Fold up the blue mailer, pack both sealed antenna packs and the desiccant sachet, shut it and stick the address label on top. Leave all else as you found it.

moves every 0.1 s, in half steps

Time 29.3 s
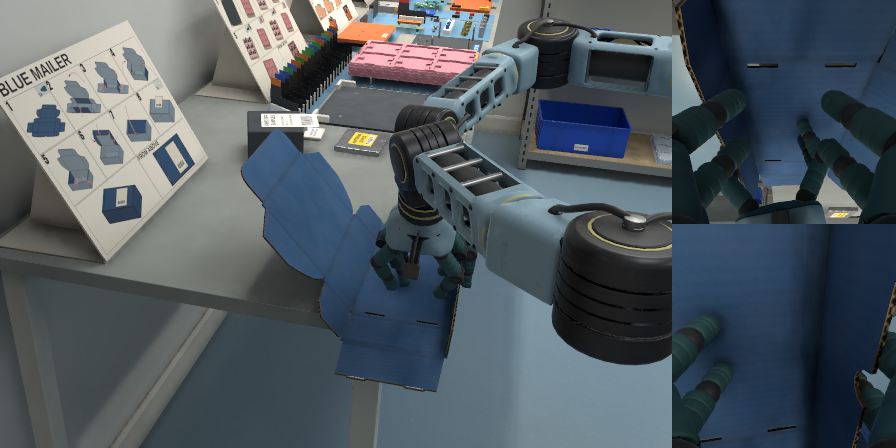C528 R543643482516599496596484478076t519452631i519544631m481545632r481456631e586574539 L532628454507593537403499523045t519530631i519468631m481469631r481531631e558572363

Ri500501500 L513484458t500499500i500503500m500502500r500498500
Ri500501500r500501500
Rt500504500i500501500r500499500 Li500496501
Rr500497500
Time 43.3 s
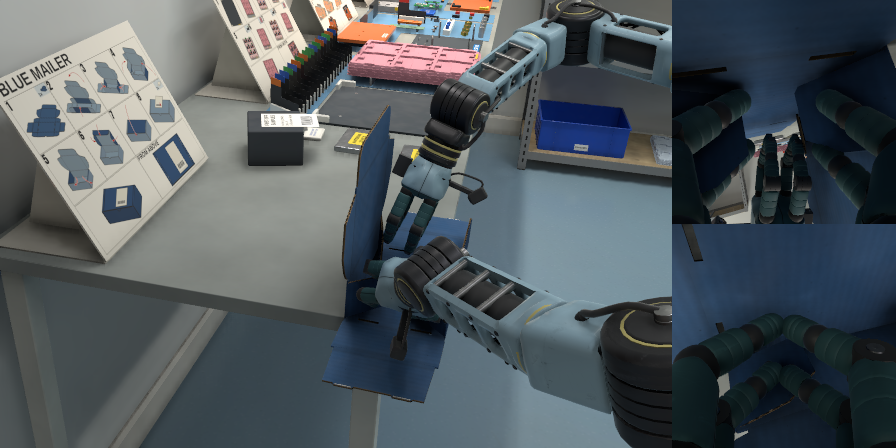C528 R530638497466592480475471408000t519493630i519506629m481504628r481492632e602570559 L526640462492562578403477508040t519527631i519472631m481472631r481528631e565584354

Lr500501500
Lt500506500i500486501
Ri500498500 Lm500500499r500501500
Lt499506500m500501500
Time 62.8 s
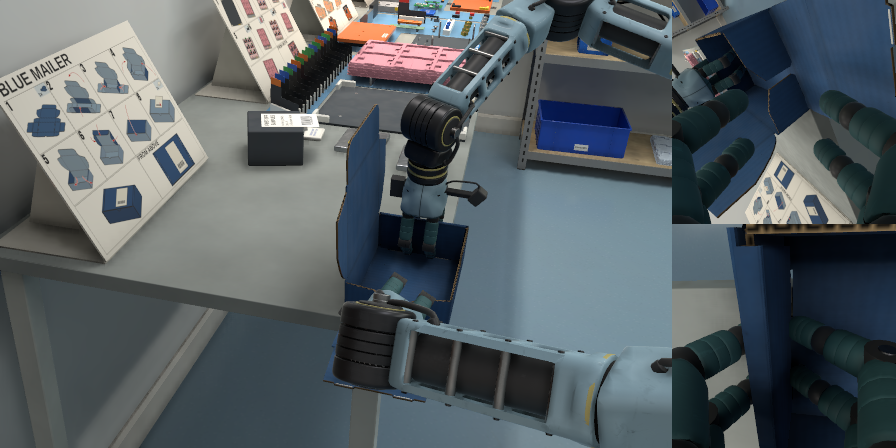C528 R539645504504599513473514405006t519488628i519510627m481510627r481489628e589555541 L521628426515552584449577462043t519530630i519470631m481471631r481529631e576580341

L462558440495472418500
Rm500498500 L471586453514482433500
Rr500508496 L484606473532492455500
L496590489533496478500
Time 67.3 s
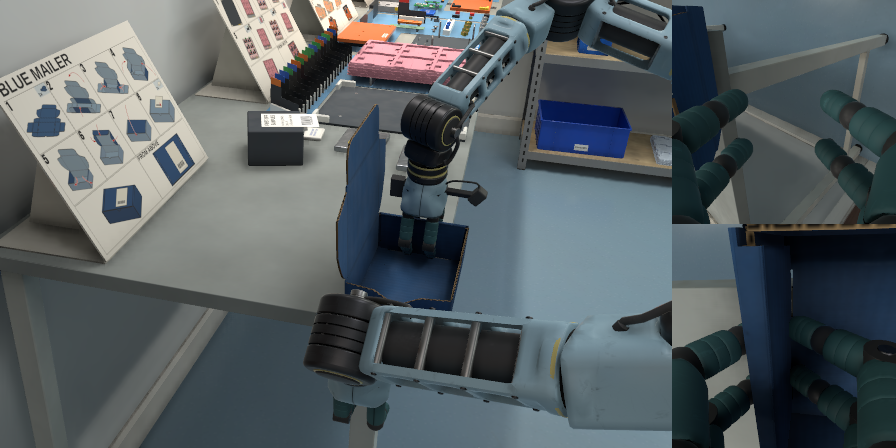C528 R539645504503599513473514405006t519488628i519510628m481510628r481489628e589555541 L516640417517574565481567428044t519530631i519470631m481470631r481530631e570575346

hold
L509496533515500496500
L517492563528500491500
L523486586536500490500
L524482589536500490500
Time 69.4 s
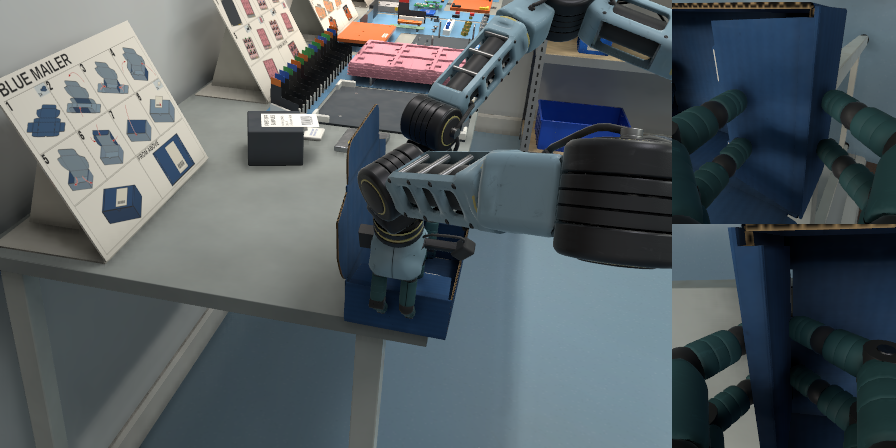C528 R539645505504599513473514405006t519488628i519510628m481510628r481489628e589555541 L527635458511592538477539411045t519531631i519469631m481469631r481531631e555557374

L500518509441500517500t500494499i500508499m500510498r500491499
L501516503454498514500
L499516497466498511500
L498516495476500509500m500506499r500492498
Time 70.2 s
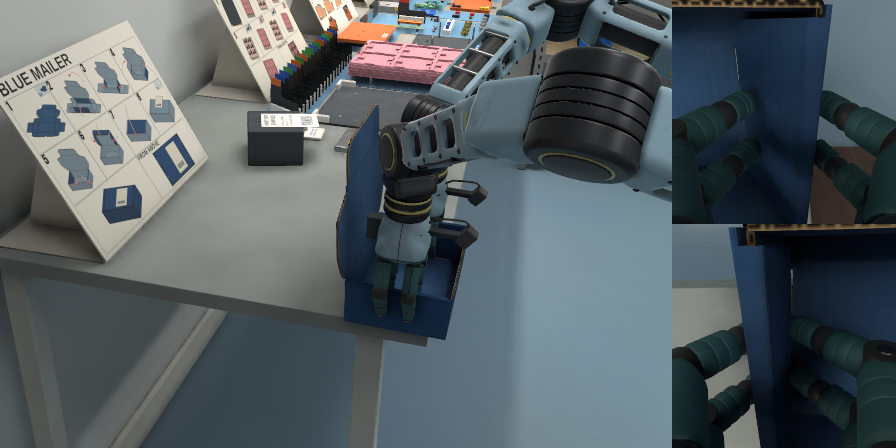C528 R539645505503599513473514405006t519488628i519510628m481510628r481489628e589555541 L526639457500600502475502403033t519525630i519476630m481476630r481524630e555550394

L498506490t500492499i500511497m500512497r500489498
L496504489t500492498i500512496m500514496r500488497
L496504489t500491498i500513496m500515496r500487497
L498502490t500492498i500512497m500514496r500486496
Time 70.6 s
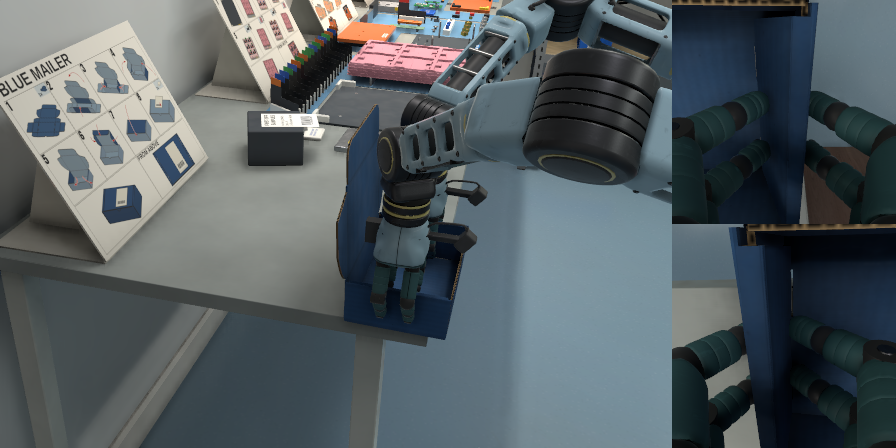C528 R539645505503599513473513405006t519488628i519510628m481510628r481489628e589555541 L526640455500600501475501403018t519518629i519484628m481484629r481517629e555550393

Lt500492498i500512497m500513496r500486496
L499502493t500492498i500513496m500515494r500486495
L498500495i500514495m500516494r500486495
Lt500492497i500516494m500518493r500485494
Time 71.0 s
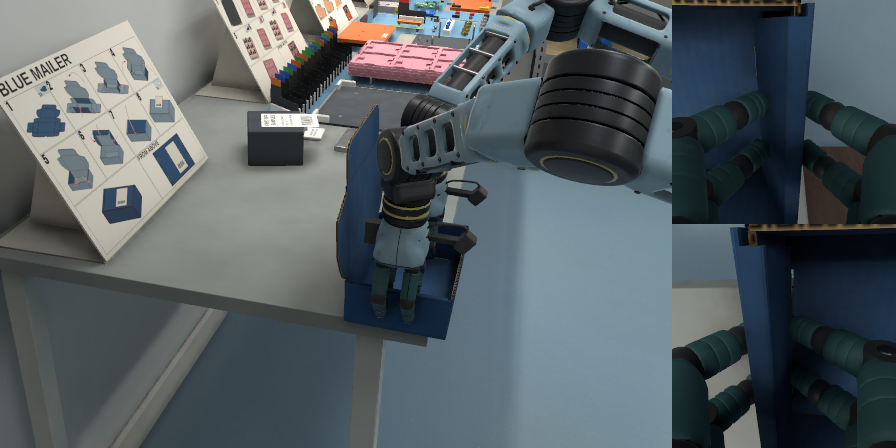C528 R539645505503599513473513405006t519488628i519510628m481511628r481489628e589555541 L526640455500600501475501403015t519516629i519484629m481484629r481515629e555550392

L500500496t500491497i500517493m500519492r500484493
Ri500499500 Lt500490496i500519492m500521491r500483493
Lm500522490r500481492
Lt500489495i500521490m500523489r500480491
Lt500488495i500522490m500524488r500479490
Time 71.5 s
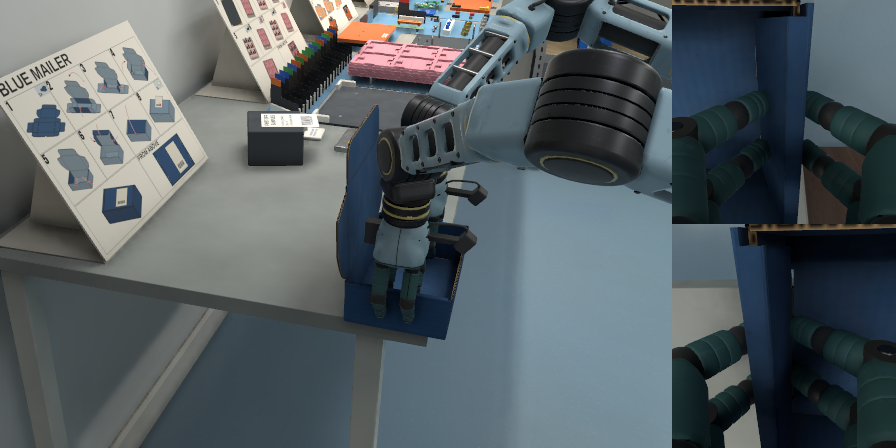C528 R539645505503599513473513405006t519488628i519510628m481511628r481489628e589555541 L526640455500600501475501403014t519515629i519484629m481484629r481515629e555550392

Li500523489r500478489
Lt500487495i500524489m500526487r500477489
Lt500486494i500525488m500527486r500476488
L500496496i500526487m500528485r500475487
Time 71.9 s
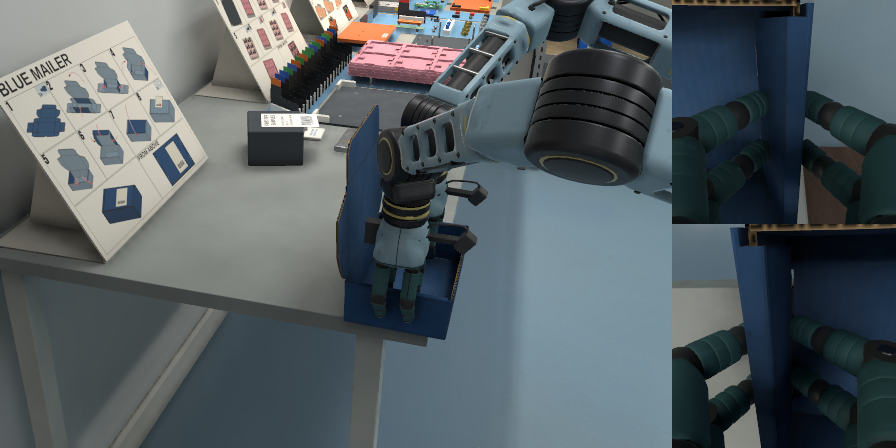C528 R539645505503599513473513405006t519488628i519510628m481511628r481489628e589555541 L526640455500600501475501403014t519515629i519485629m481485629r481514629e555550392

Lt500485493i500526486m500529484r500474486
L500494496t500484492i500527485r500473485
Lr500474485
Lt500486493i500520488m500522487r500475485
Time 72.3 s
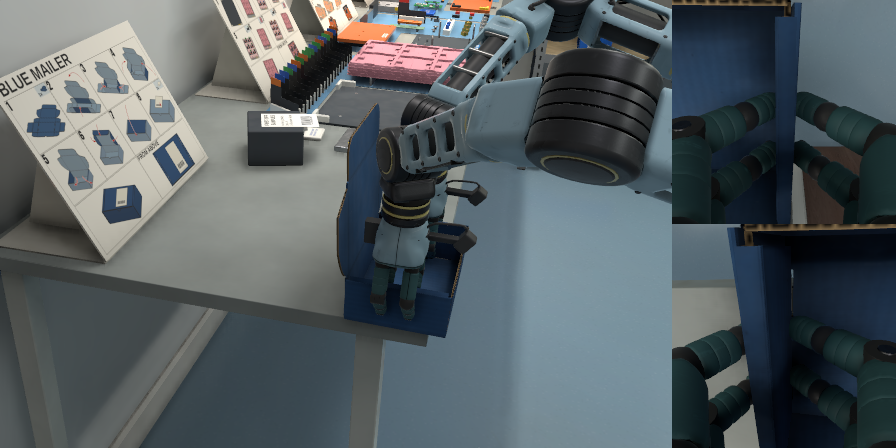C528 R539645505503599513473513405006t519488628i519510628m481510628r481489628e589555541 L526639454500600501475501403004t519511627i519492627m481491627r481511628e555550392

Li500521488m500523486r500474484
Lt500485493i500522487m500524485r500473483
Lt500485492i500523486m500525484r500472482
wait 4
L501500498
Ri500500501
hold
hold
L501506498
L501516498t500489495i500517491m500519489r500478487
L503524499495500502500t500493497i500513494m500515492r500482490
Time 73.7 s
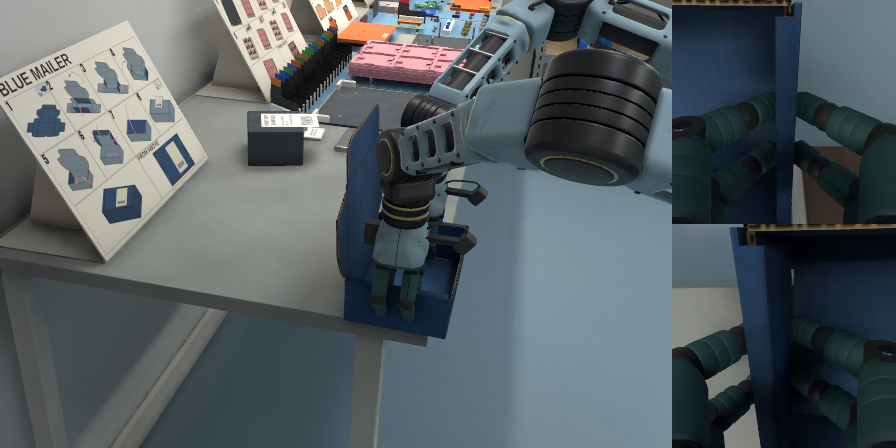C528 R539645505503599513473513405006t519488628i519510628m481511628r481489628e589555541 L525640454500600501475501403003t519511627i519491627m481491627r481511628e555550392

L502526501489500504500t500495498i500509496m500511495r500486493
L502530501483500503500t500497499i500506498m500509496r500488494
L502534501481500502500i500507497r500490496
Ri500499500 L502534501483500503500t500498500i500506498m500507497r500491497
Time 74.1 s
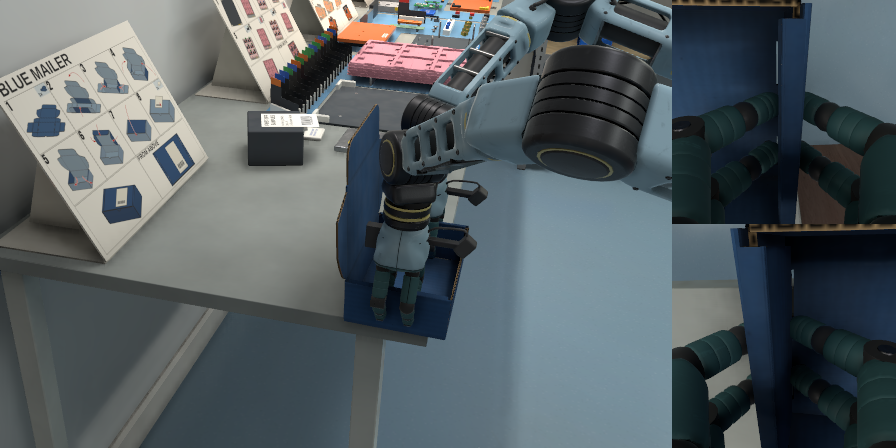C528 R539645505503599513473513405006t519488628i519510628m481511628r481489628e589555541 L526642454498600494475493403005t519512628i519491627m481491627r481511627e554551397

L502526501486500502500i500505498r500492498
L502520501490500502500i500504498m500505498r500492497
L503514499i500503499m500504499r500492497
Lt500498499i500502500m500503500
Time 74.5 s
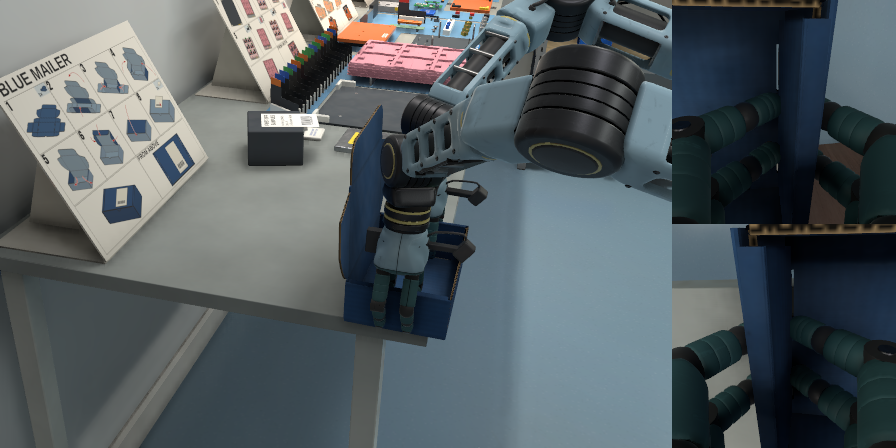C528 R539645505503599513473513405006t519488628i519510628m481511628r481489628e589555541 L526644454496599487475487404005t519513628i519492626m481491627r481512628e555552401

hold
Li500502500m500503499
Lr500493497
Lt500499500i500501500m500502500r500496499
Lt500500501i500500499m500500501r500500501
Lt500502500i500498500m500498500r500502500
Lt500504500i500496500m500495500r500504500
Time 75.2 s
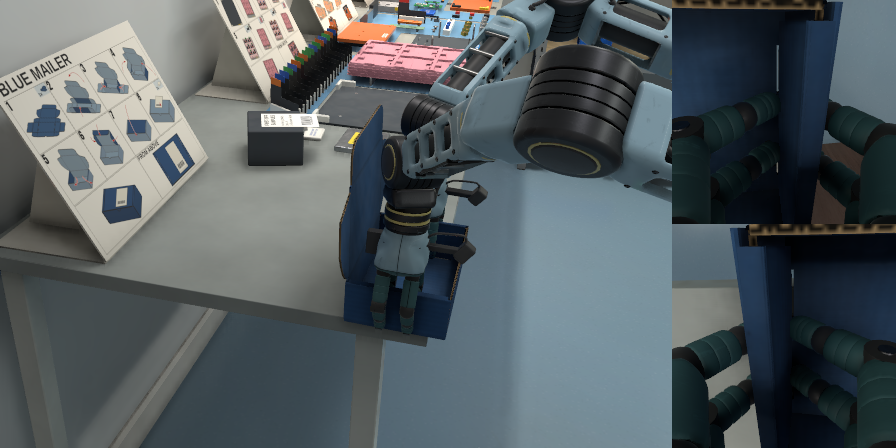C528 R539645505503599513473513405006t519488628i519510628m481511628r481489628e589555541 L526645454496599487475487404008t519514629i519490627m481491627r481514629e555552401

Lt500509500i500489502m500488502r500508500
Lt500510502i500484504m500483504r500510502
Li500480505m500479505r500509502
Li500478505m500478505
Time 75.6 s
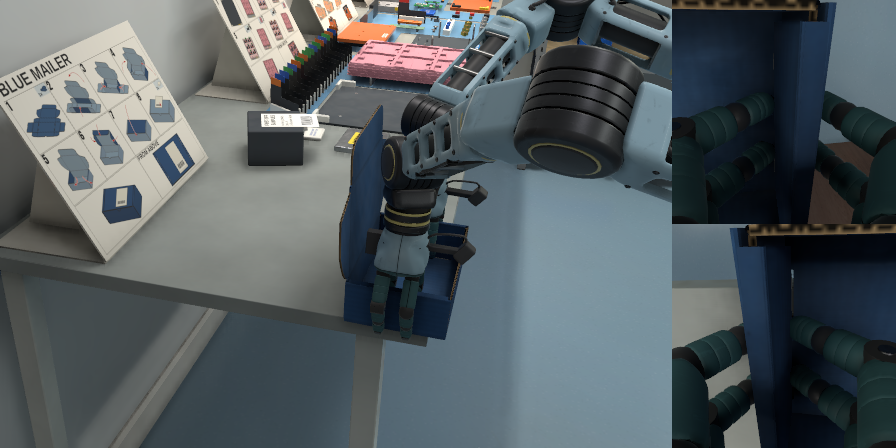C528 R539645505503599513473514405006t519488628i519510628m481511628r481489628e589555541 L526645454496599487475487404022t519524630i519485627m481485627r481522630e555552401

L501484503504502500500t500502501i500478505m500477505
L499446502511502496500i500478505m500478505r500502501
R502504501i500500501 L497408501518502495500i500481503m500481503
L496378498520500494500i500499500m500499500
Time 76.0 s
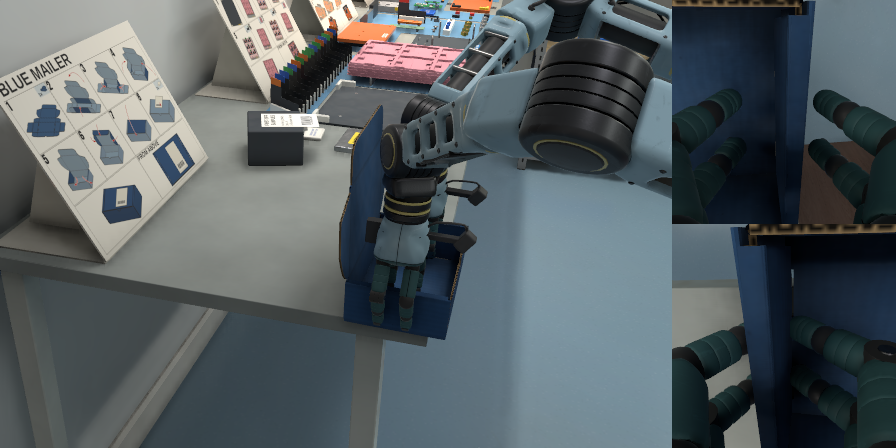C528 R539645505503599513473513405006t519488628i519510628m481511628r481489628e589555541 L525638454497600492474492404046t519526631i519464632m481463632r481526631e555549397

R502502501 L499392497519500493500i500509499m500509499
Ri500499500 L501430498i500511499m500512499
L503468499505500498500i500508499
L502490501
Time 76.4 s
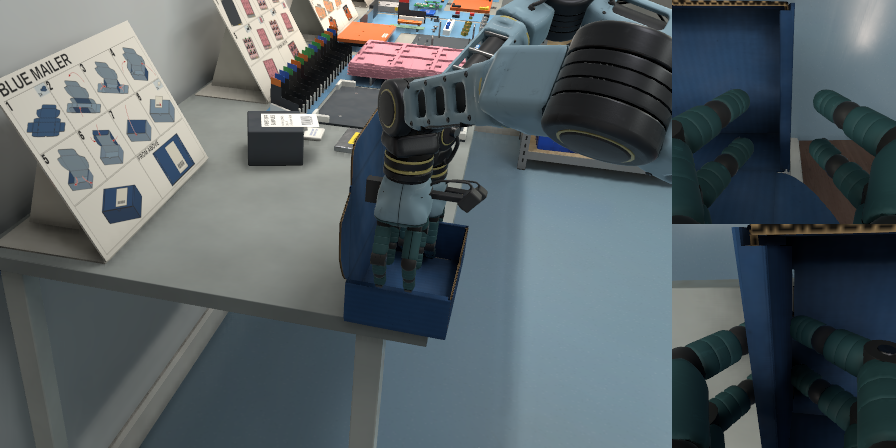C528 R539645505504599513473514405006t519489628i519511628m481511628r481489628e589555541 L525624454500600500474500403038t519526631i519472631m481472632r481526631e557544390

hold
hold
R497502530 L513490453500510500500i500501500
R493502561502498501500 L525478405500518500500
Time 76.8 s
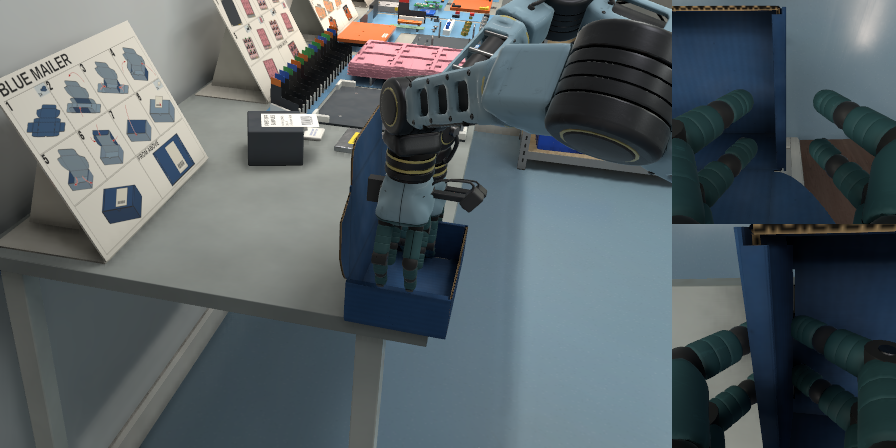C528 R539645505504599513473513405006t519489628i519511628m481511628r481490628e590554541 L525624453500600500473500404037t519526631i519473631m481473631r481526631e558543388

R490502588i500498500m500498500 L534470368501524498500e533490365
R488504596i500497499r500506497e526524548 L539466357501528498500e543506352
R488504600501498498500i500496499m500496499 L540466355499528497500e550534347
R488504600m500494499r500505498 L540466355498528499500
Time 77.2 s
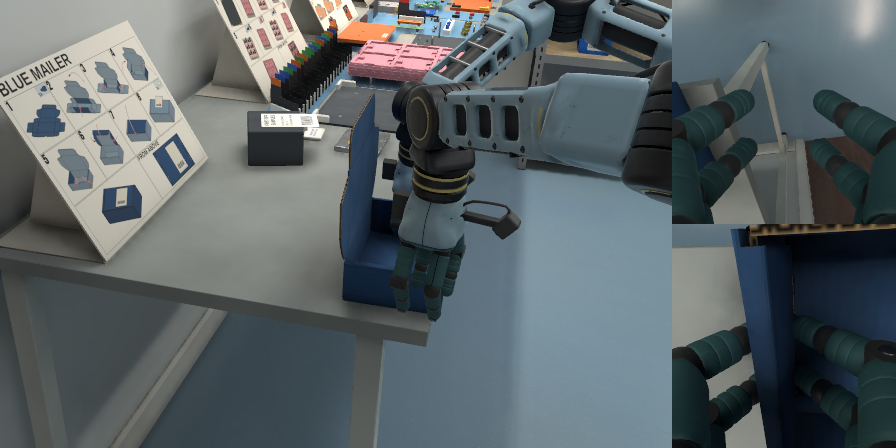C528 R536644521503599513475513404006t519489627i519512629m481513629r481491627e594557549 L532618428500600502458502409036t519526631i519474631m481473631r481526631e564543364

R488504600e526530539 L538466354498528499500e573560360
R489504599m500495499e523532535 L536470362496528498500e578562377
R489504599502500501500 L527478400496520498500
R488504600502498501500m500496499
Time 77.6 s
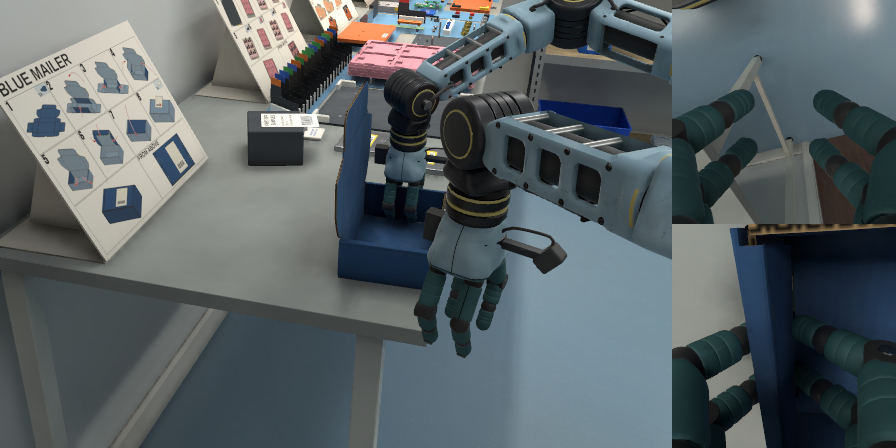C528 R534644536503599513476513404006t519489627i519512629m481513629r481491627e598561555 L537614408500600502446502416036t519526631i519474631m481473631r481526631e577553343

R487504602m500495499
R489504599m500494498
R495504573m500495499r500504498
hold
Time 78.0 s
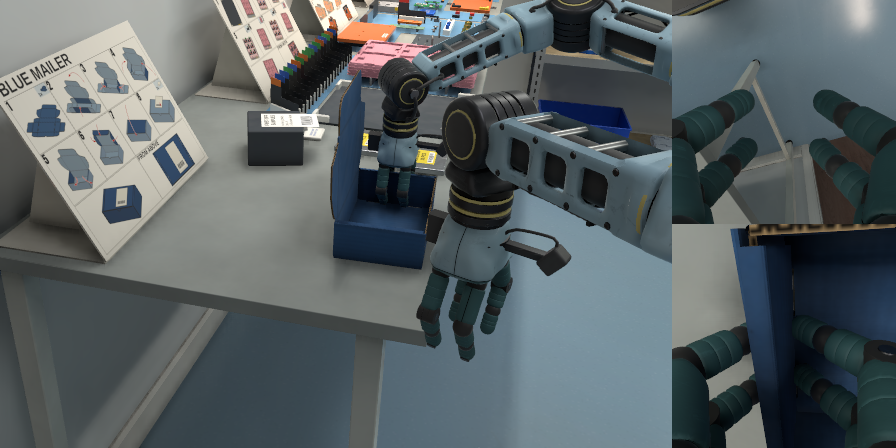C528 R532644550503599513477513404006t519489627i519512629m481513629r481491627e601563558 L537613407500600501445501416036t519526631i519474631m481473631r481526631e578554342

Rm500494498
hold
Rt500503499
R503504504501500498500
hold
R503504504
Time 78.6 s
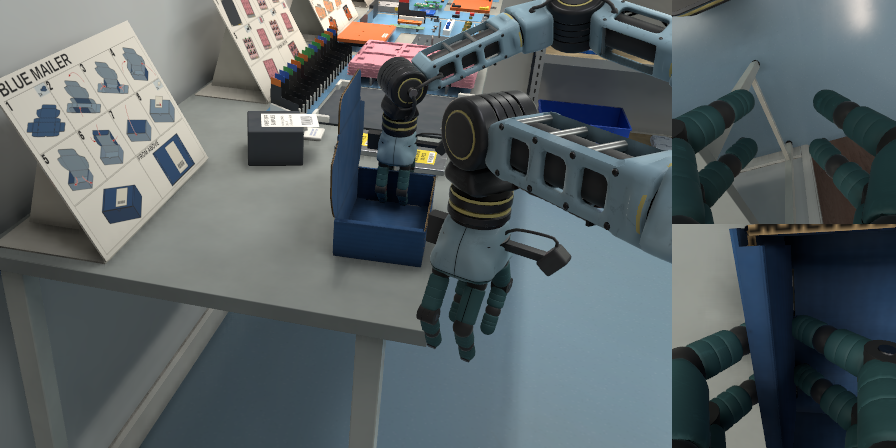C528 R532644551503599513477514404006t519489628i519512629m481513629r481491627e601563558 L537613406500600501445501416036t519526631i519474631m481473631r481526631e578554342

hold
Ri500495498
hold
hold
Rr500504499
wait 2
Rt500501499i500498499m500497499r500502499
Rt500500499i500499500m500499500r500500499
Rt500498500i500502500m500502500r500498500
Rt500496500i500504500m500504500r500496500
Rt500490502i500511501m500510501r500489502
Rt500490502i500514502m500513502r500488502
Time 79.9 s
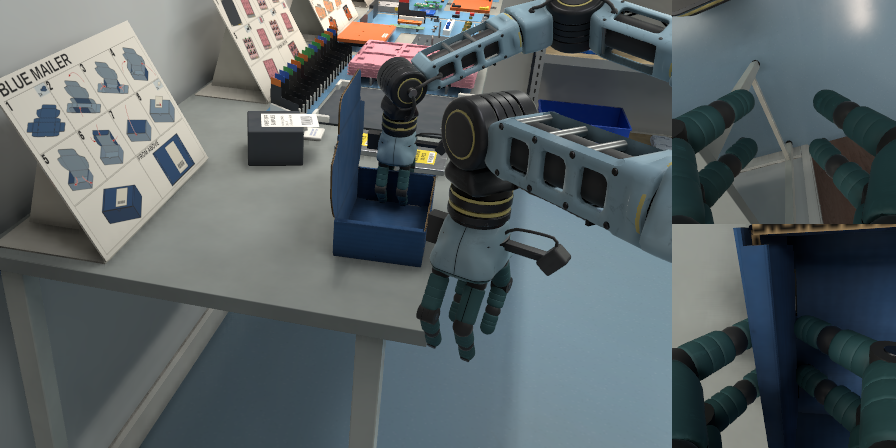C528 R532645551503599514477514404013t519485628i519514628m481515628r481487628e601563558 L537613407500600501445501416036t519526631i519474631m481473631r481526631e578554342

Rt500491503i500516503m500515503r500489503
Rt500494502i500517503m500515503r500493502
Ri500517503m500515503r500495501
Ri500516504m500515504r500497501
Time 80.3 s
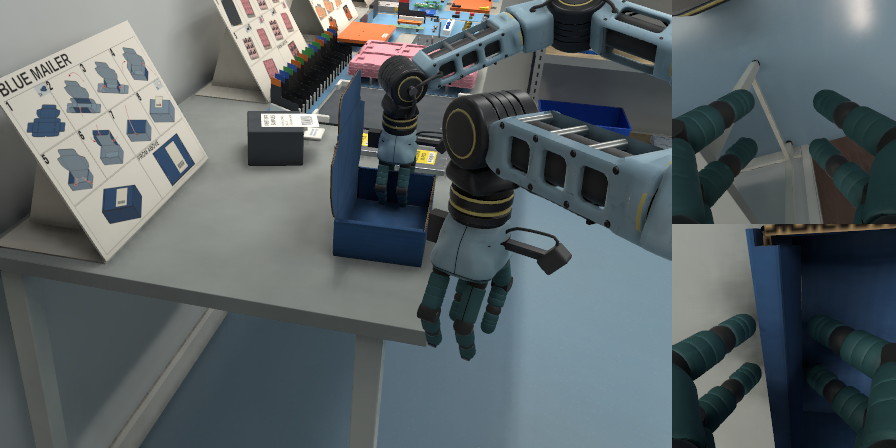C528 R532644552503599513477514404032t519475631i519523629m481523629r481476631e601563558 L537613407500600501445501416036t519526631i519474631m481473631r481526631e578554342

R500480500493500501500i500516503m500515503
R498434504478498505500i500515503m500514503
R505392509472488507500t500487500i500525499m500525499r500487500
R520364514478472505500t500475501i500520499m500521499r500476500
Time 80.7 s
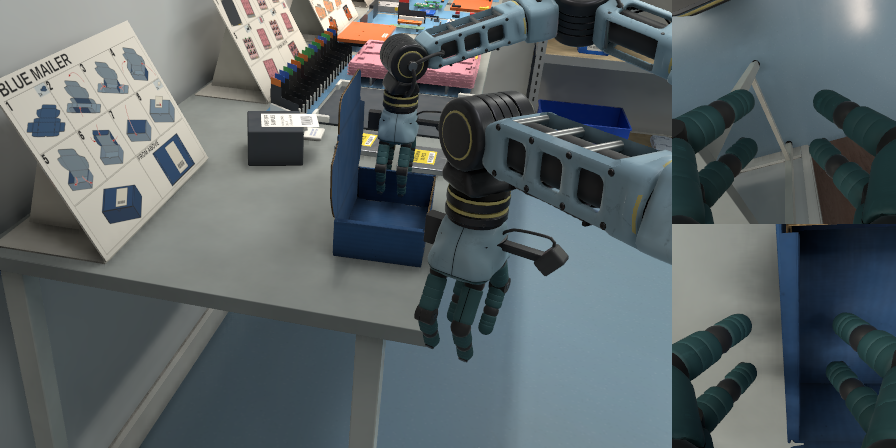C528 R531634552500600503479503402058t519469631i519542632m481542632r481469631e604561561 L537614407501600501445501416036t519526631i519474631m481473631r481526631e578554342

R552382520490458502500t500466500i500525499m500525499r500465500
R592424530496452500500t500473500i500520500m500520500r500471500 L504498500
R623466540499450497500t500483499r500480499
R641490544499450497500t500492500r500490499e635514557
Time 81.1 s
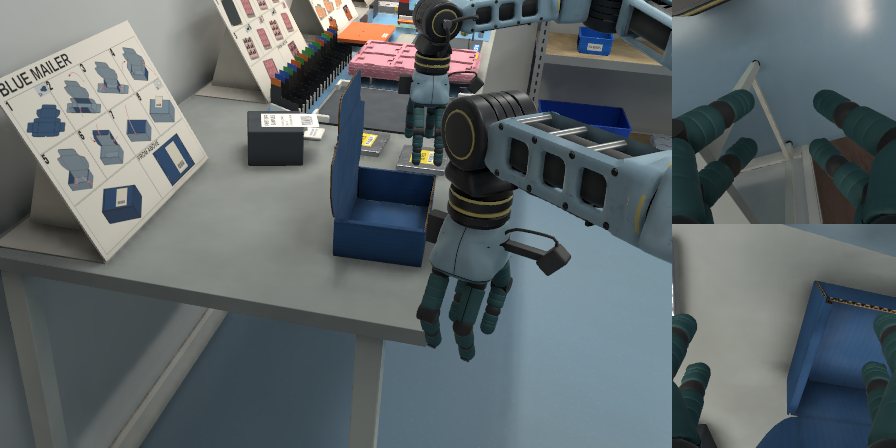C528 R543621556499600500502500400110t519438631i519564631m481564631r481439632e619558569 L537613407501600501445501416036t519526631i519474631m481473631r481526631e578554342

R646498547501452498500t500497500
R649500546499452497500
R647502545499452497500
R647502545499452497500
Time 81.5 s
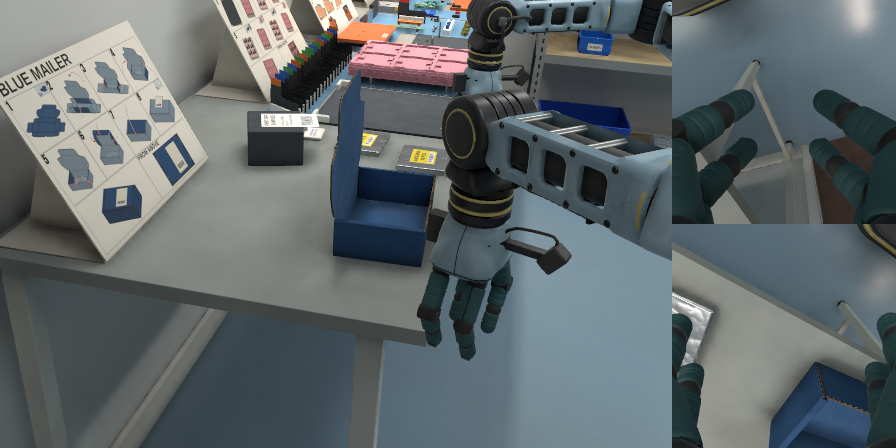C528 R569621565498600500532500405112t519435631i519566631m481566631r481434631e643564576 L537613407501600501445501416036t519526631i519474631m481473631r481526631e578553342

R647502545501452498500
R647502545502452496500
R647502545502452496500
R647504545500452496500
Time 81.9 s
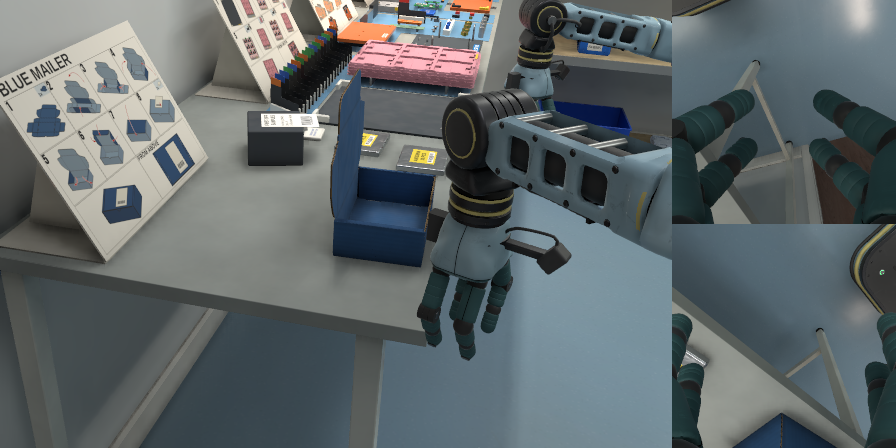C528 R593621573498600500557501418112t519435631i519566631m481566631r481434631e666579574 L537613407501600501445501416036t519526631i519474631m481473631r481526631e578553342

R647504545500452496500e619554439
R649504546500452496500e616526431
R649502546502454496500e615492426
R650500547502454496500e611470420
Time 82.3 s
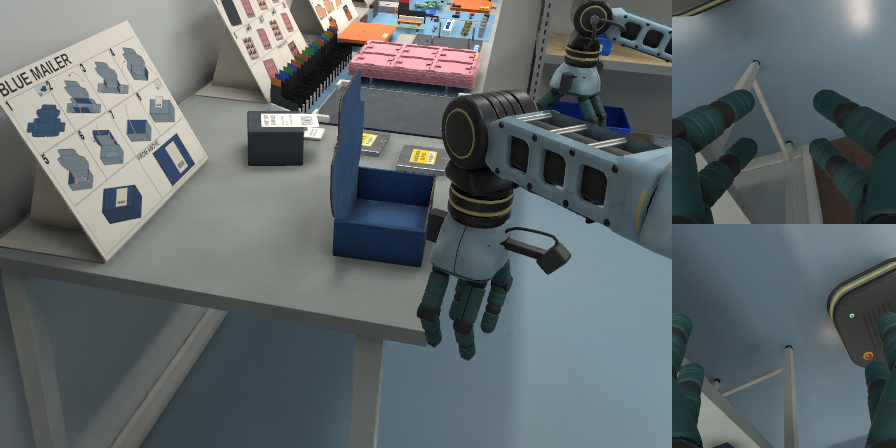C528 R616622581498600499577501436112t519435631i519566631m481566631r481434631e686586563 L537613407501600500445501416036t519526631i519474631m481473631r481526631e578553342

R625498539502460496500e585464432
R581496525e552468456
Re523484480
hold
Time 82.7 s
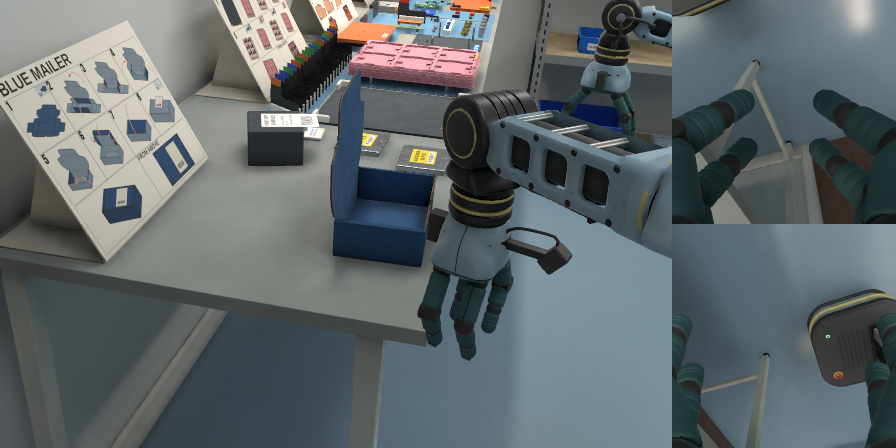C528 R629622585499600499585500447112t519435631i519566631m481566631r481434631e697581554 L538613407500600500445501416036t519526631i519474631m481473631r481526631e578553342

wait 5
R503498499
hold
hold
B503498504
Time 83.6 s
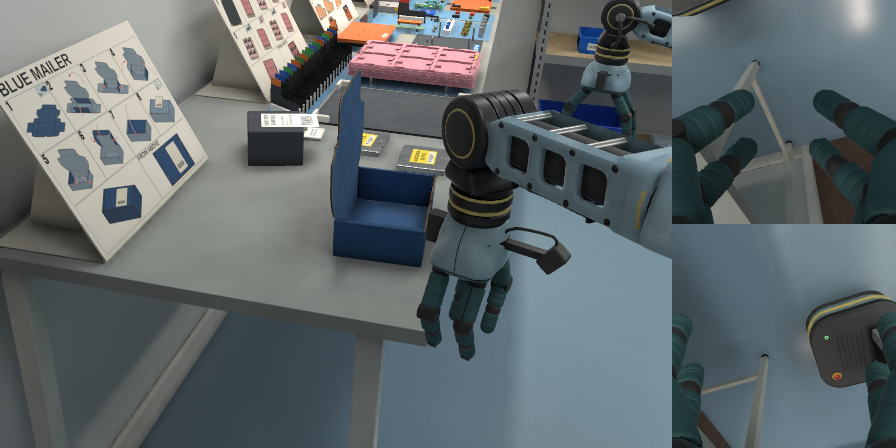C528 R629622585500600500585500447112t519435631i519566631m481566631r481434631e697581554 L537613407500600500445501416036t519526631i519474631m481473631r481526631e578553342

B511491516
B523483533
B534474550
B543469561
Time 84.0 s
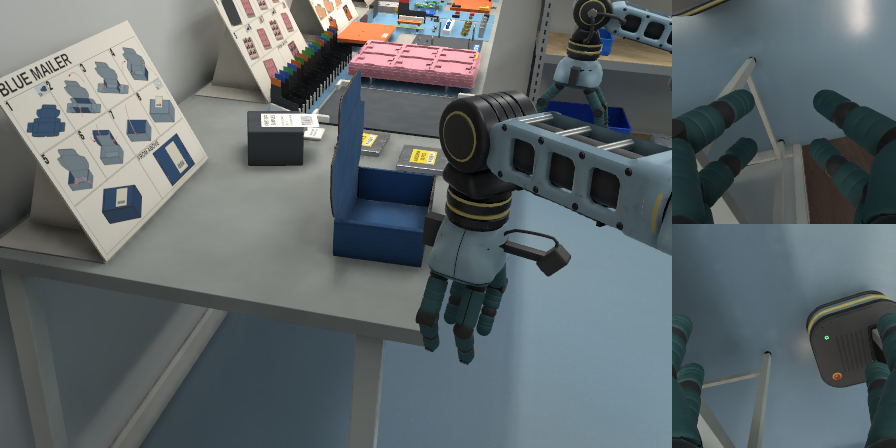C528 R617621589499600500588500453112t519435631i519566631m481566631r481434631e682581565 L536613405500600501450501413036t519526631i519474631m481473631r481526631e580553344

B548465568
B549465569
B545467566
B539472556
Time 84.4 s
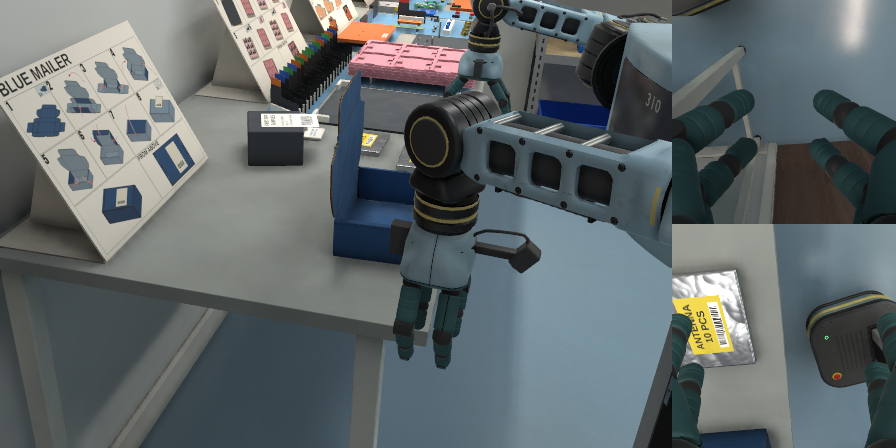C528 R568622599500600499596499472112t519435631i519566631m481566631r481434631e642581587 L528613402500600500470500405036t519526631i519474631m481473631r481526631e585553350

B529479542
B517487525
hold
hold
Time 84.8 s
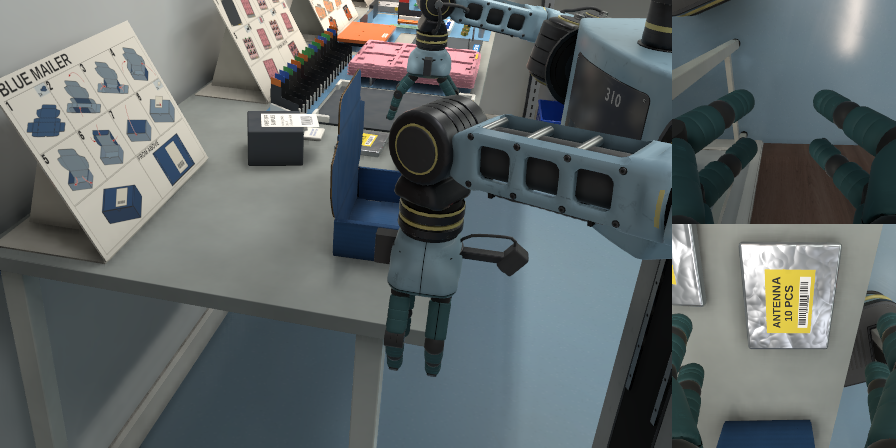C528 R548622599501600500598499481112t519435631i519566631m481566631r481434631e624581593 L525613400501600501478501402036t519526631i519474631m481473631r481526631e587553353

hold
hold
hold
hold
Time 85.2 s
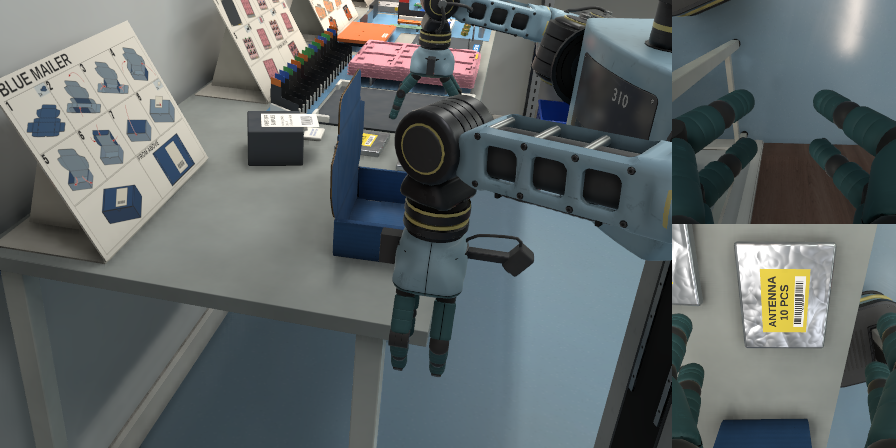C528 R549622599500600500598500480112t519435631i519566631m481566631r481434631e624581593 L526613399500600501478501402036t519526631i519474631m481473631r481526631e587553353

hold
hold
hold
hold
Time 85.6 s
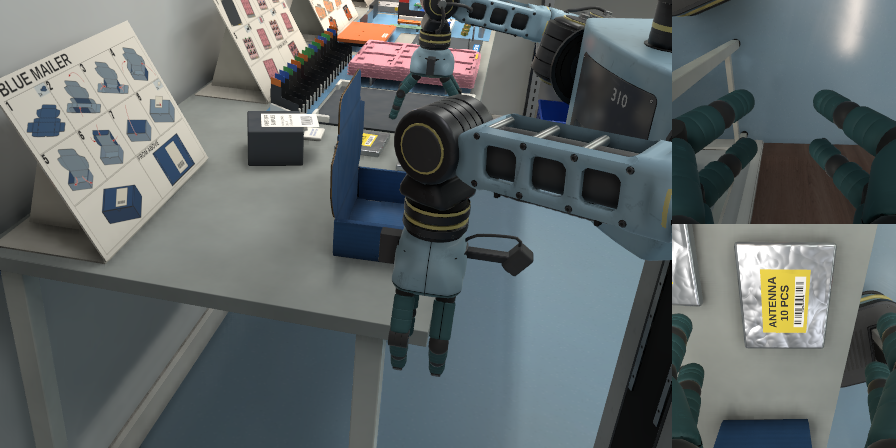C528 R549622599500600500598500480112t519435631i519566631m481566631r481434631e624581593 L526613399500600501478501402036t519526631i519474631m481473631r481526631e587553353

R504536502i500499500e508484497
R507572503t500503501i500494502m500494502r500506502e516478494
R509596504500502500500t499500500i500499500m500499500r500501500e516482494
R507596503t500503501i500495502m500494502r500506502e511494496
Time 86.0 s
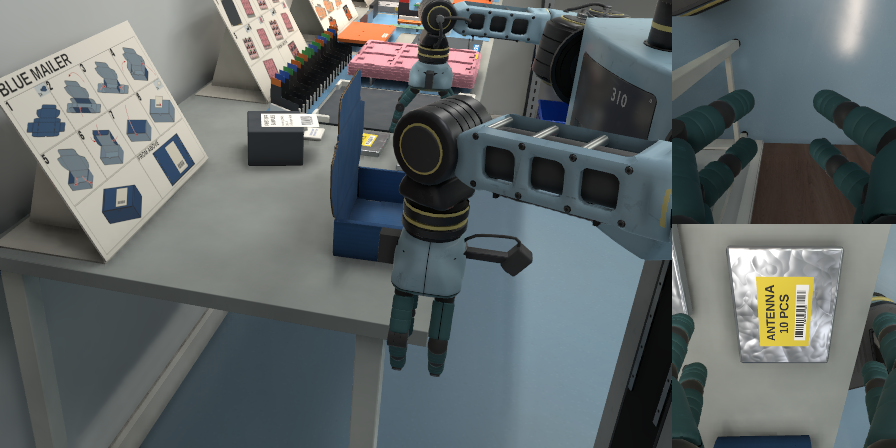C528 R550631599501600499598499480111t519436632i519563632m481563632r481437632e626578593 L526613399500600501478501402036t519526631i519474631m481473631r481526631e586553353

R505588503t500506502i500490503m500490503r500510503e505502498
R504576502t500509502i500487503m500487503r500513503
R503550499t500506501
Rt500494498i500508497m500509497r500491497
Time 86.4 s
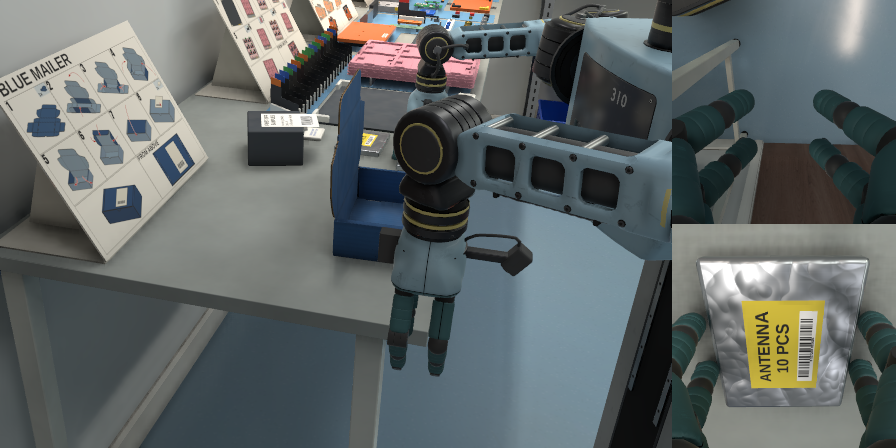C528 R550643600501600499598499480097t519443634i519555634m481555635r481444634e625579593 L526613399500600501478501402036t519526631i519474631m481473631r481526631e587553353

Rt500492497i500511496m500511496r500490496
Rt500496499i500506498m500506498r500495499
R502500501t500507501i500492502m500492502r500509502
Rt500514503i500480504m500480504r500520504
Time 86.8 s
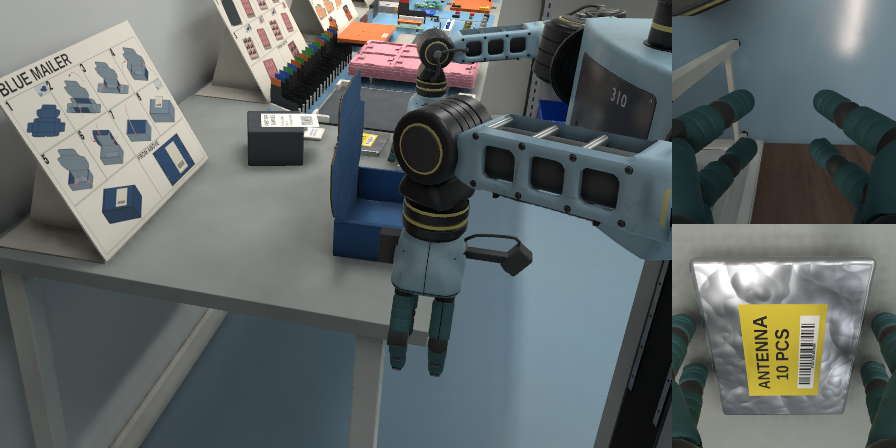C528 R550645600500600500598500480107t519438632i519561632m481561632r481438632e625579593 L526613400500600501478501402036t519526631i519474631m481473631r481526631e586553353

Rt500508499i500492499m500493499r500508499
R503500499t500505499i500501498r500500498
Rt500499500i500499500m500499500r500502500
Rt500505502i500488503m500489503r500511503
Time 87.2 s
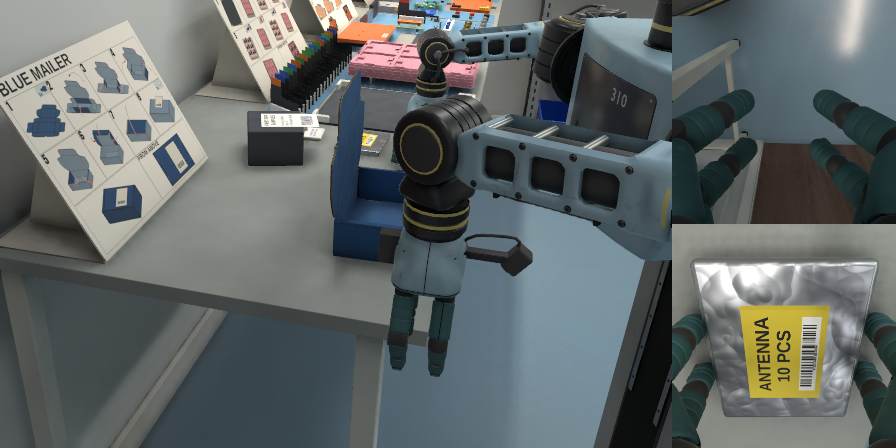C528 R550645600500600500598500480097t519445632i519557632m481557632r481443632e625579593 L526613400500600501478501402036t519526631i519474631m481473631r481526631e586553353

Rt500509503i500480504m500481504r500519504
R503492499t500510502m500482503r500518503
R500454500i500483503
R500412500i500484502m500484502e508496497
